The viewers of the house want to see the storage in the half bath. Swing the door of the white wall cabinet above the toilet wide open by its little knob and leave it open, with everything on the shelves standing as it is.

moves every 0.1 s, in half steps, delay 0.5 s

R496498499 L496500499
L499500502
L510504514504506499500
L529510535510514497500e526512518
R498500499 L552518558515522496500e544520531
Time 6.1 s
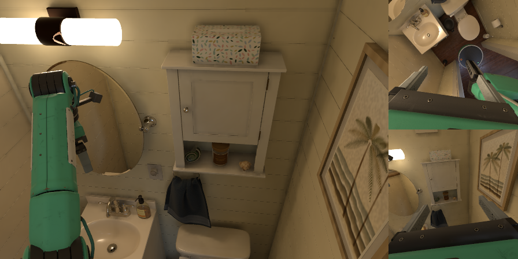C538 R498618275529506596595490472110e549648168 L416626379500600500561500421110e435614300

L573526581522530496500e558530542
L592532598528538496500e565538546
L606538609532544495500e572548550
L614540615536546496500e575556553
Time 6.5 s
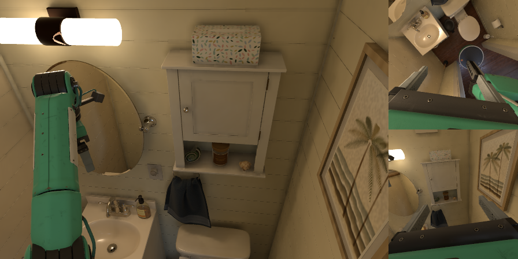C538 R498618275529506596595490472110e549648168 L418626381500600502559502419110e435615300

L616542615539546499500e575564553
L616544608538544502500e572570550
L611544597536542502500e565570546
L601540584534538501500e557566538
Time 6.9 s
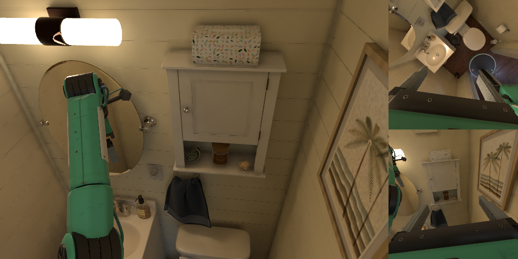C538 R498618275529506596595490472110e549648168 L435632399505598518538515409110e446620308

L583534566529532500500e546558531
L564526548523522502500e534546524
L539516528515514502500e521532515
L516506512e511516509
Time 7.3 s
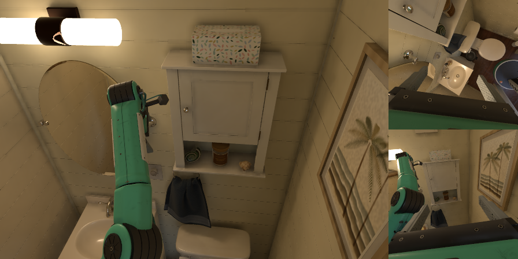C538 R498618275529506596595490472110e549648168 L460641423514591539508538408110e461633319

L501498502e504506505
hold
hold
R498498501
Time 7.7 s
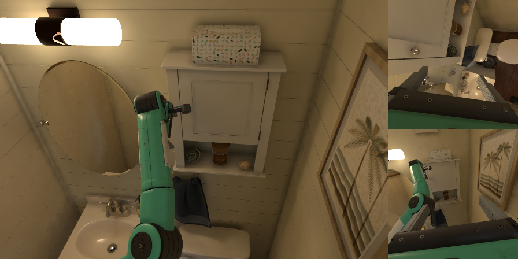C538 R498618275529506596595490472110e549648168 L477648437521583552488554417110e470645326

hold
hold
L493498498
hold
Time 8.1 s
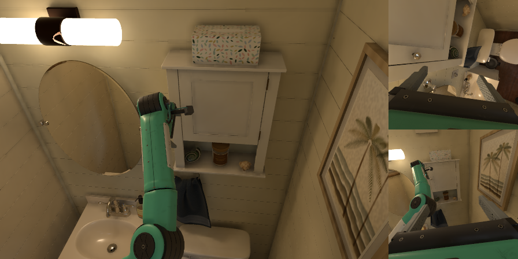C538 R498618275529506596595490472110e549648168 L478649437522582553487556418110e472646326

L493498498502502499500
L496498499
hold
L496498501502500499491
L496496509510500497500
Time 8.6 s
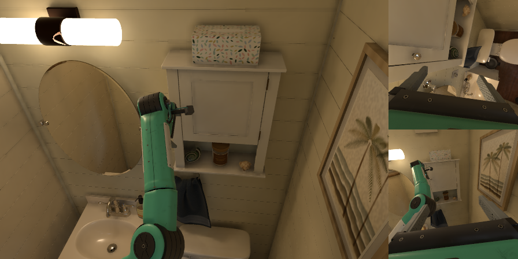C538 R498618275529506596595490472110e549648168 L478649438522582552487556418110e472646326

L497496520521502494490
L499494527529506492500
L501494533533506491491
L504494536535506490500
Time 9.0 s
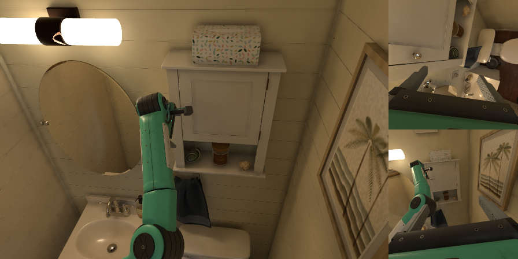C538 R498618275529506596595490472110e549648168 L477649437522582553486556419110e472646326

L507494538537506490491
L508494537537506490500
L510494535537506490491
L510494535537506490500
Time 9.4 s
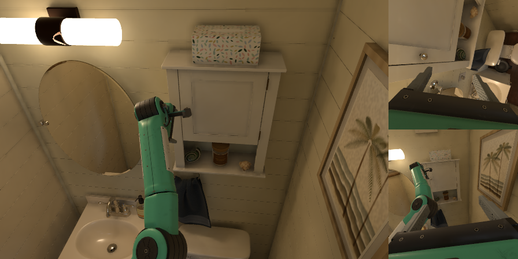C538 R498618275529506596595490472110e549648168 L478648441526574562487567427091e473647324

L509494533535506490491
L511494532535504490500
L511494532537504490491
L513496532537506492500
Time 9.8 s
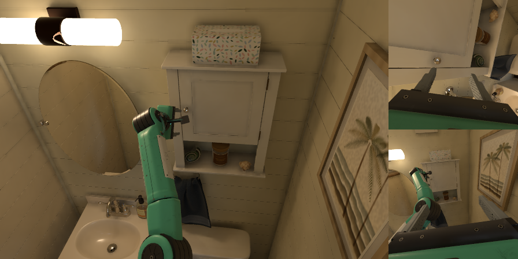C538 R498618275529506596595490472110e549648168 L480647449534553577489584447073e476650321

L511494532535506490500
L508494529529504492500
L507496525523502493500
L508496521513502496500e502518522
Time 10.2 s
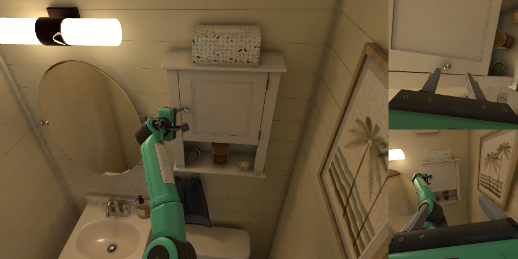C538 R498618275529506596595490472110e549648168 L483646456541530586494595470055e479654321

L507496517
L503496510
L499500504
hold
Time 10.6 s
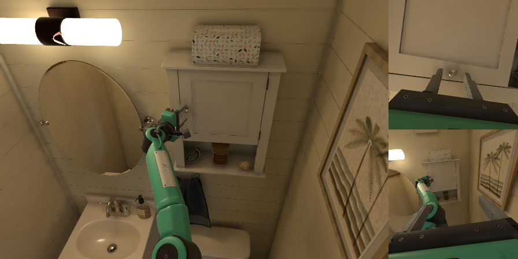C538 R498618275529506596595490472110e549648168 L486645463545506589499600494046e482661326

L498498501
L498498501500500500460
L498498499500500500460
L496500499500500500460
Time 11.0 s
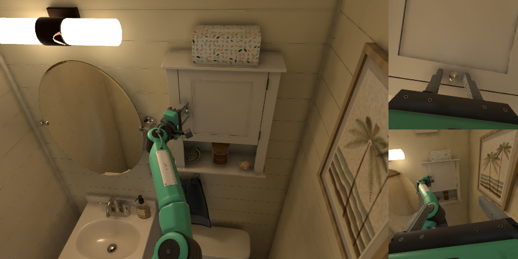C538 R498618275529506596595490472110e549647168 L488645467546500589500600500046e482663329

L496500499500500500475
hold
hold
hold
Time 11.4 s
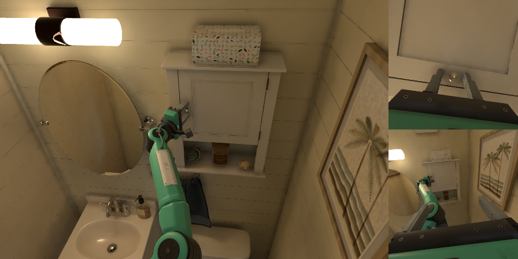C538 R498618275529506596595490472110e549648168 L488645467546500589500600500046e482663329

hold
hold
hold
L496496499
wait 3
L494496500e511534516
Le520566527
Le522580533
Le517582537
L492494500e511582538
Le504582543
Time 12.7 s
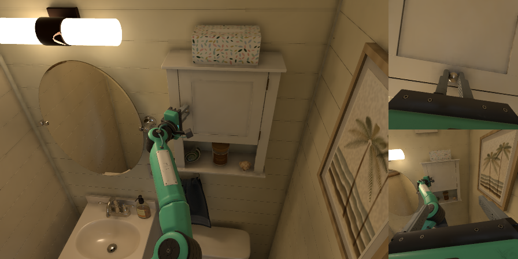C538 R498618275529506596595490472110e549647168 L488645467546500589500600500021e482663329

Le498582544
Le492582546
Le486580548
L491494498e482574547
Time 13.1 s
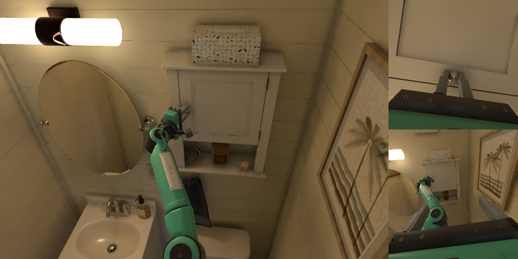C538 R498618275529506596595490472110e549647168 L488645467546501589500600499021e486677335

L491494492e489550526
L491494482502498499500
L490494463502496499500
L489494439502494499500e518530470
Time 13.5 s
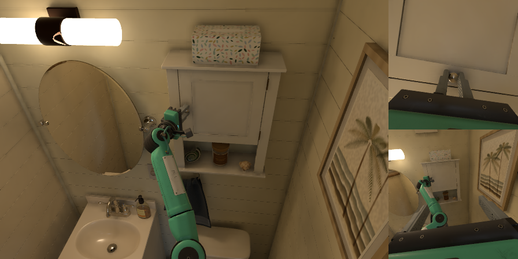C538 R498618275529506596595490472110e549648168 L488645467546501589500600499021e486693343

L492494415502492499500e527538455
L498494405502492499500
L508494398502492499500e529538434
L517494391501490502500e517562451
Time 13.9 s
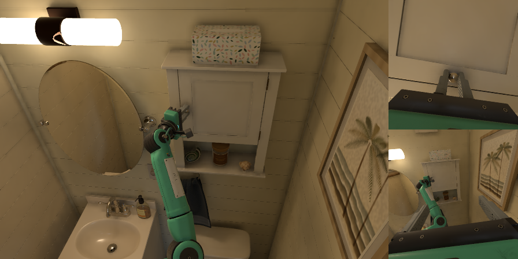C538 R498618276529507596595490472110e548648168 L488645467546501589500600499021e484702348

L527494390501490502500e506576469
L536492392502490499500e497578482
L545492396502492499500e490572494
L554492399502492499500e486566502
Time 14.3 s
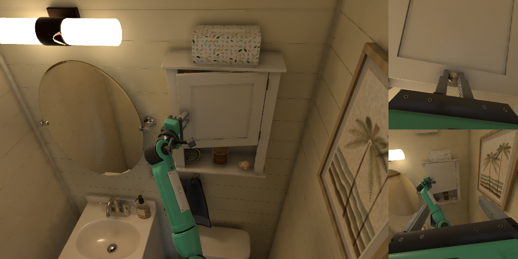C538 R498618275529506596595490472110e548647168 L488645452540500592501600499021e489708338

L564492405502490499500e483552513
L574492408502490501500e481538522
L580490417502492501500e481522535
L587490425504492501500e482506540
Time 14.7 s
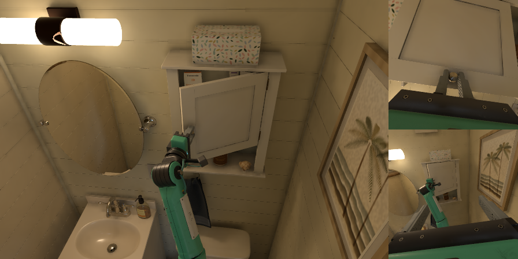C538 R498618275529507596595490472110e549647168 L494645430532501595500600499021e492722330

L592490436504490499500e485488544
L596492443502490499500e497472526
L601492454502490499500e509458504
L606492462502490501500e513446501
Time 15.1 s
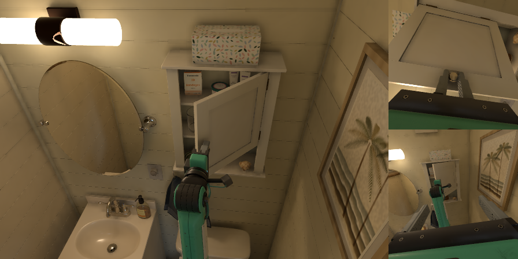C538 R498618275529506596595490472110e549647168 L507645409524502597500600498021e489734331

L606492472502490501500e515438494
L603492483502490501500e521428479
L595492492502492499500e517424481
L583492499502492499500e511416488
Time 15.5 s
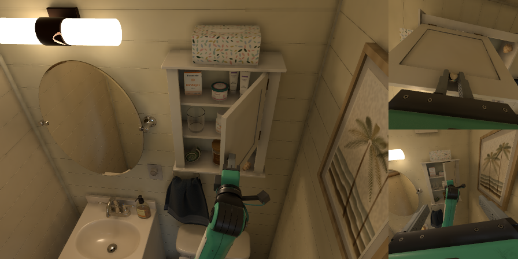C538 R498618275529506596595490472110e549648168 L526645394516501599501600498021e487732337

Re504502499 L564492505502494499500e509422487
L546492508500496500500
L527492509
L513492509
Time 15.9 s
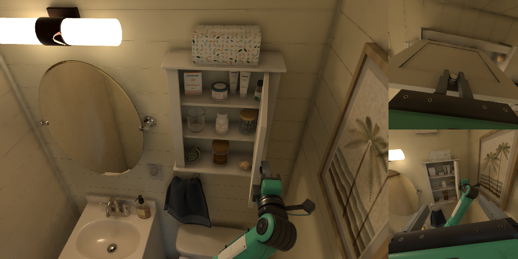C538 R498618275529506596595490472110e549647168 L550645386508501600500600499021e491720333

L500492508502500499500
hold
hold
L491492507502500499519
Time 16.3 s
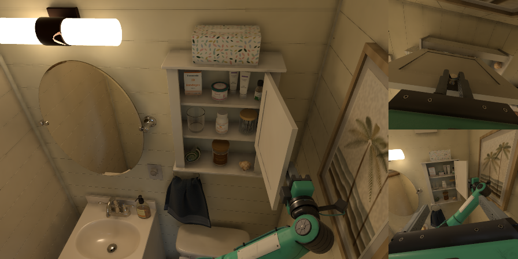C538 R498618275529506596595490472110e549647168 L565645386502501600501600499021e493706330

hold
hold
hold
L495500497500500500522
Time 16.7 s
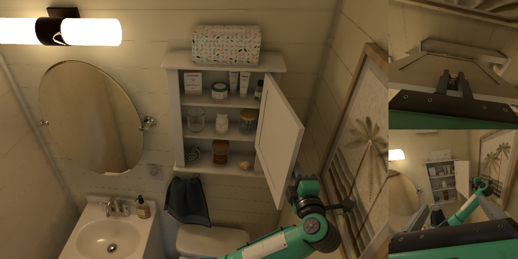C538 R498618275529506596595490472110e549647168 L568645386502501600501600499021e493703328

L495498481
L493498460500500500526
L492498434
L484502415500504500528e509520481
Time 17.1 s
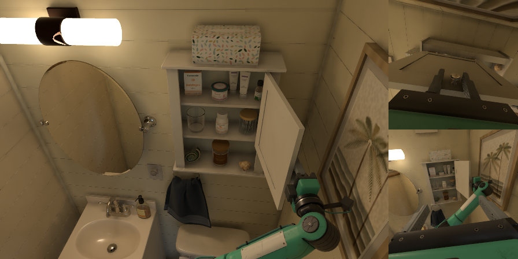C538 R498618275529506596595490472110e549647168 L568644387502500600501600500040e493702329

Re504506505 L473510406500510500500e503548489
L460520410500516500500e498562507
L453524422500520500500e494564514
L451526439500520500500e491562513
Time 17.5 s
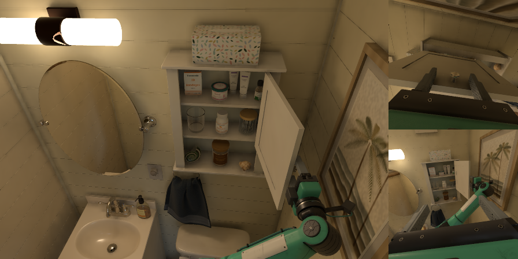C538 R498618275529506596595490472110e549647168 L568645383502500600501600500083e494703327

L459522460498516501500e492552502
L472514475500510500500e496530501
L486506487500504500500
hold
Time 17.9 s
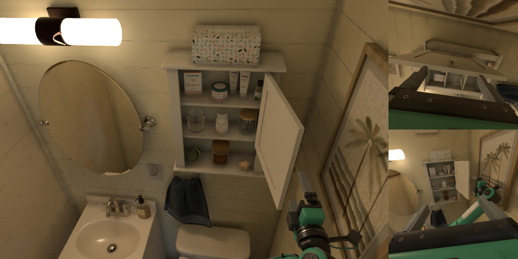C538 R498618275529506596595490472110e549647168 L564647364509500600501600500110e494713325

hold
L494498502500500500500
hold
hold
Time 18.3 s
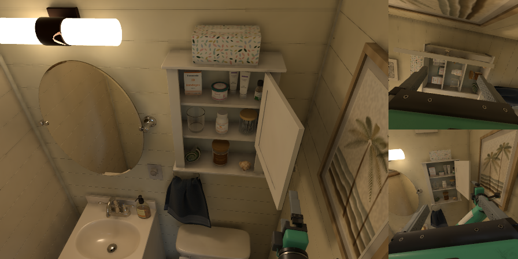C538 R498618275529506596595490472110e549647168 L556651354521500598500600500110e493724327

L494496502
hold
hold
hold
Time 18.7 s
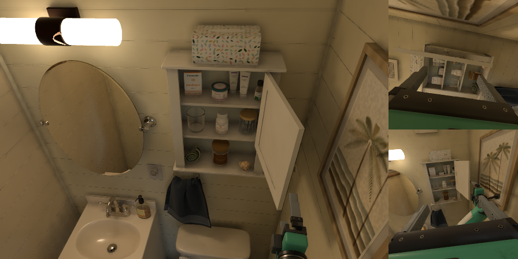C538 R498618275529506596595490472110e549648168 L556652353521500598500600500110e492724327

hold
hold
hold
hold
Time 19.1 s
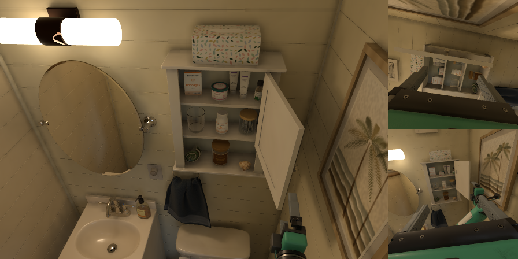C538 R498618275529506596595490472110e549648168 L556652353521500598500600500110e492724327

hold
hold
hold
hold
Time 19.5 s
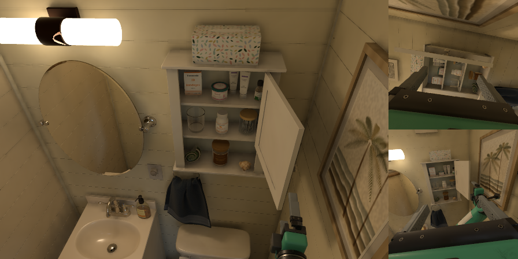C538 R498618275529506596595490472110e549648168 L556652353521500598500600500110e492724327

hold
hold
hold
hold
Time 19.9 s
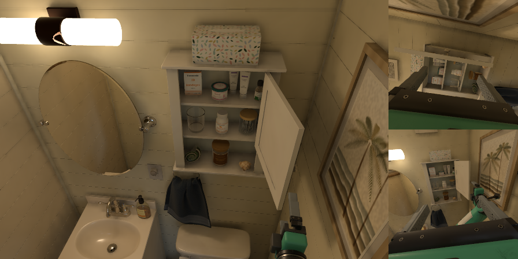C538 R498618275529506596595490472110e549648168 L556652353521500598500600500110e492724327

done
